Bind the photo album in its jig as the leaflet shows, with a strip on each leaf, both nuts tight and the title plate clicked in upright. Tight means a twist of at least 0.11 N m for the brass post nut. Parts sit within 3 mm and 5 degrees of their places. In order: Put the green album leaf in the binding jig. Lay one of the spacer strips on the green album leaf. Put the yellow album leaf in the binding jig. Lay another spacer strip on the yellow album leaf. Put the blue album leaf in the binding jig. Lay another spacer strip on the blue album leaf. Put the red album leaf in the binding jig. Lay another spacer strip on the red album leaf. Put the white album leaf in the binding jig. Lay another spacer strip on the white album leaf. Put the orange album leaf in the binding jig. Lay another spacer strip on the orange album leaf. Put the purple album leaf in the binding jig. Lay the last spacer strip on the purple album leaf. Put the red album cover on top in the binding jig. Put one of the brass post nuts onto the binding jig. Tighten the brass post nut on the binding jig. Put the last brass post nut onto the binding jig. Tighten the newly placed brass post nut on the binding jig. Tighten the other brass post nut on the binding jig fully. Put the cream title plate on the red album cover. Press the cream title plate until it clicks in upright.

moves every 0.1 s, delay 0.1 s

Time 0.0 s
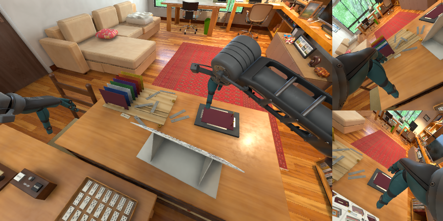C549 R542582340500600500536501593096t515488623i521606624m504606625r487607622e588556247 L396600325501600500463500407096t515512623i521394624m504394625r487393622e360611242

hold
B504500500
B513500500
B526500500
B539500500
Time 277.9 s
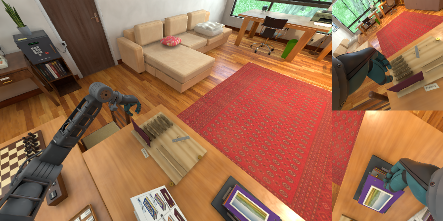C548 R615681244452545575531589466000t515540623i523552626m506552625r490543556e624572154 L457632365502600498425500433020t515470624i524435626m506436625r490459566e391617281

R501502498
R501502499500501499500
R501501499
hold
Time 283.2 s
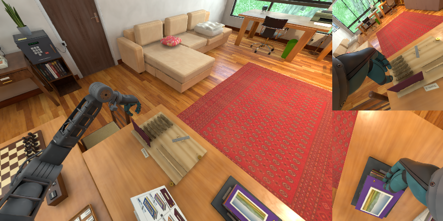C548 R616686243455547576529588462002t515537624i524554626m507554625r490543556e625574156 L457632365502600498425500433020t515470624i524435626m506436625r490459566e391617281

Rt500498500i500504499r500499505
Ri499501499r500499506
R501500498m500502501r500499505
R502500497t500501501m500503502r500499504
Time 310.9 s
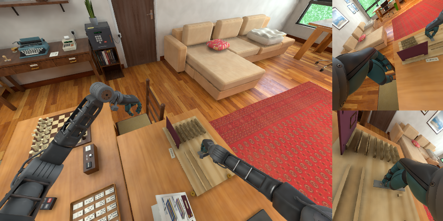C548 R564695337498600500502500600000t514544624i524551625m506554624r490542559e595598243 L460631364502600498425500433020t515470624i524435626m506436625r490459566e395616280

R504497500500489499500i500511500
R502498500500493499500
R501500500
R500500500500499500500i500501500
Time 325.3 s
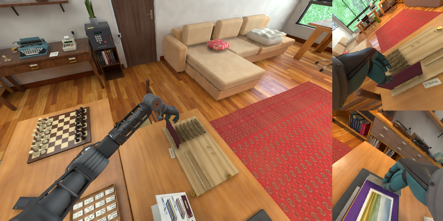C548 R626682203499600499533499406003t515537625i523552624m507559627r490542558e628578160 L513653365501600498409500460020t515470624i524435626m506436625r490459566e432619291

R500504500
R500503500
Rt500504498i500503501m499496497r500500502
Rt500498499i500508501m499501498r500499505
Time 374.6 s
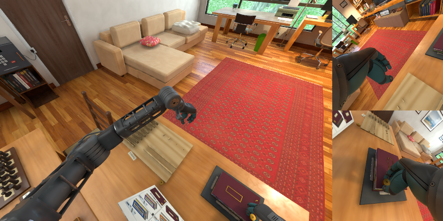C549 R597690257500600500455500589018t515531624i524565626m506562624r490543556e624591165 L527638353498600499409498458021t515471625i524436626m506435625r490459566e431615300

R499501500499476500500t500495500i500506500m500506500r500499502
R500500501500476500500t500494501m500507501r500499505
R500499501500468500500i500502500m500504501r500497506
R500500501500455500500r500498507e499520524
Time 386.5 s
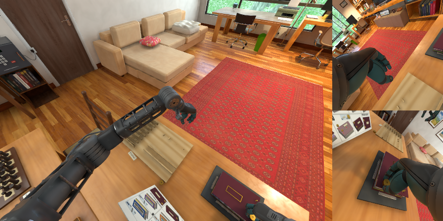C549 R597690257500600500438500579015t514531624i525562625m506562625r490543556e624593167 L527638353498600499409497458021t515471625i524436626m506435625r490459566e431615300

R499500500501517500500
hold
R499500500500502500500
Rt503512497i499492498m500496499
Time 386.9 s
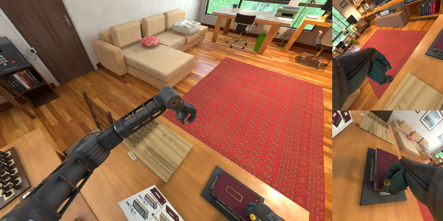C549 R597690257500600501458499591016t515531624i524562625m506562625r490543556e624590165 L527638353498600499409497458021t515471625i524436626m506435625r490459566e431615300

Rt503510497i499493498m500497499
Rt502509497
R499501500500499500500t501504499i499497499m500499499
R499501500500498500500t500500501i499500500m500500499
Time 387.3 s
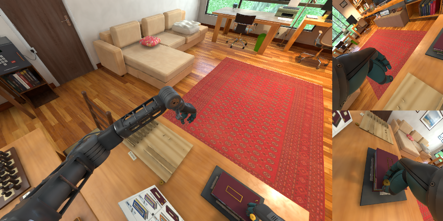C549 R597690257500600500459500591016t515530624i524562625m506562625r490543556e624590165 L527638353498600499409497458021t515471625i524436626m506435625r490459566e431615300

R500501500500492500500t500498500i500503500m500503500
R500501499500484500500t500496500i500505500m500504500
R500500500500478500500t500493499i500508499m500507500r500499503
R500500500500476500500t500495500i500506500m500507500r500498506
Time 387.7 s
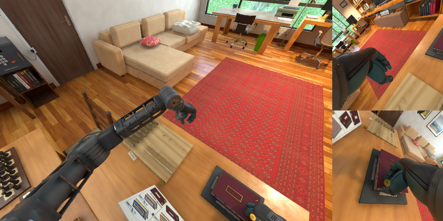C549 R597690257500600500445500583023t515527624i524566625m506565625r490543556e624591165 L527638353498600499409497458021t515471625i524436626m506435625r490459566e431615300

R500500501500471500500m500504500r500497507
R500500501499460500500r500499505
R500500501499449499500r500500504
R499499501500444500500r500500503
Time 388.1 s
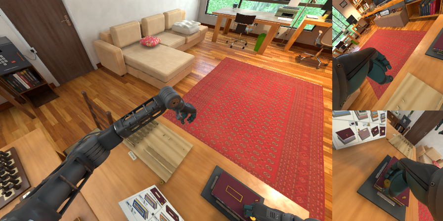C549 R597690257500600500412500547033t515523624i524571625m506571625r490540563e624597170 L527638353498600499409497458021t515471625i524436626m506435625r490459566e431615300

R499500500500443500500
R500500500499443499500e494519543
R500500501499443498500
R501500501499443499500
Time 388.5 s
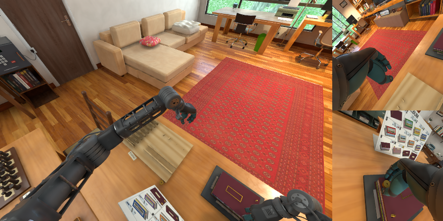C549 R596690257499600501405500467032t515523624i524571625m506571625r490540566e622607185 L527638353498600499409497458021t515471625i524436626m506435625r490459566e431615300

R501501500499443499500
R501500500500443498500
R500500500500443498500
R500500500500443498500
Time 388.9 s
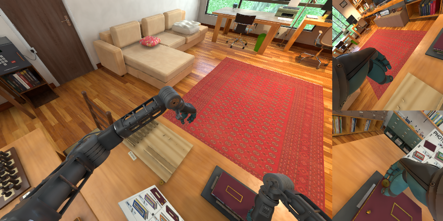C549 R596690257499600501459500409032t515523624i524571625m506571625r490540566e619611200 L527638353498600499409497458021t515471625i524436626m506435625r490459566e431615300

R501501500500443498500
R501500500500443498500
R501500500500443499500
R500500501500443499500
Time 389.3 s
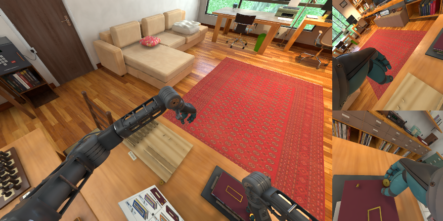C549 R596690257500600501539501408032t515523624i524571625m506571625r490540566e618610205 L527638353498600499409497458021t515471625i524436626m506435625r490459566e431615300

R500500500500444499500t500501500i500499500
R500500500500444499500t500505499i499497499m500498499r500500499
R500500499499450499500t500501500i500499500m500499500r499500500
R500499500500471500500t500505499i500498500m500498500r500500499
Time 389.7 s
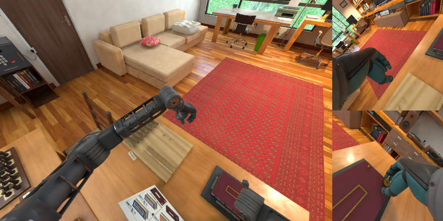C549 R596690257500600500594500466029t515525624i524569625m506570624r490540566e621605202 L527638353498600499409497458021t515471625i524436626m506435625r490459566e431615300

R500500500500490500500t501509498i500496499m500496499r500500497
Rt500499500i499500500m500501500r500500501
R500500500t500502500i500498500m500499500r500500501
Rt500505499i500497500m500498500r500501498
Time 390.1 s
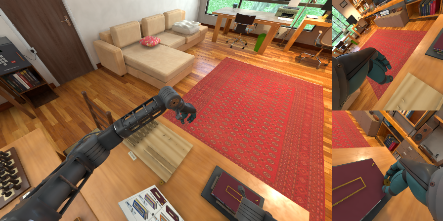C549 R596690257500600500598500482024t515529623i523567625m506568624r490540565e622603199 L527638353498600499409497458021t515471625i524436626m506435625r490459566e431615300

Rt501511498i500494499m500494499r500500497
Rt501510498i499495499r500500497
Rt501510498i499495499m500495499r500500497
Rt501510497i499494499
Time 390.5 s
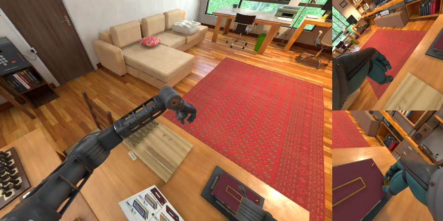C549 R596690257500600500598500482018t516532623i523564625m506565624r490540562e622603199 L527638353498600499409497458021t515471625i524436626m506435625r490459566e431615300

R501500500500507500500t501511497m500495499r500500497
R501500500500528500500i499494499r500501497
R500500500500547500500
R500501500500555501500r500501498e491512517
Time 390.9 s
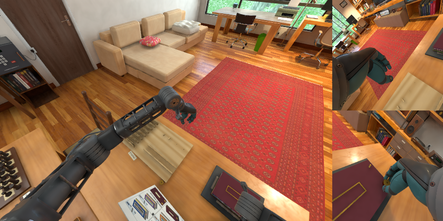C549 R597690257500600500590500457017t515531624i523563625m506564625r490541558e621604201 L527638353498600499409497458021t515471625i524436626m506435625r490459566e431615300

R500501499500556501500t502512496m500495498r500501498
R499501499500557500500
R499501499500557500500r500501499
R499501499500556501500
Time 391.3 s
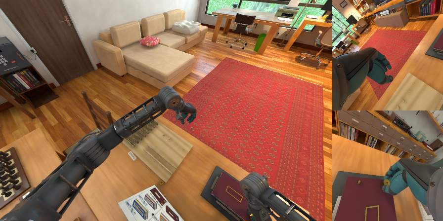C549 R597690257500600500530500405017t516532623i523563625m507564624r490542556e618609206 L527638353498600499409497458021t515471625i524436626m506435625r490459566e431615300

R499501499500556501500
R499501499500556500500
R498501499500556500500
R498501499501556501500
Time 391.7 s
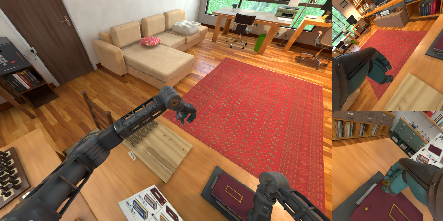C549 R597690257501600500451500413017t516531623i523563625m507564624r490543556e618612202 L527638353498600499409498458021t515471625i524436626m506435625r490459566e431615300

R499501499501556501500
R499501499501557501500
R498501499501557500500
R499501499501556500500
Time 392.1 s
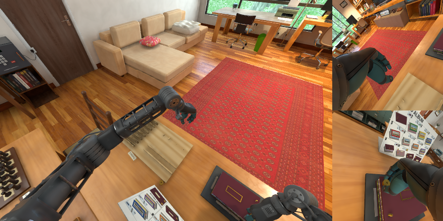C549 R597690257500600500403500476017t515531623i523563625m507563624r490543556e621609188 L527638353498600499409498458021t515471625i524436626m506435625r490459566e431615300

R499501499501556500500
R499501500502556500500
R499501500502552500500
R499501500502540500500
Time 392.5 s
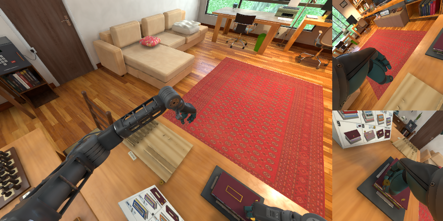C549 R597690257500600499416501554017t515531623i523563625m507564624r490543556e624599172 L527638353498600499409498458021t515471625i524436626m506435625r490459566e431615300

R499501500501529500500
R499501500501524500500
R500501500501523499500
R499500500501518499500
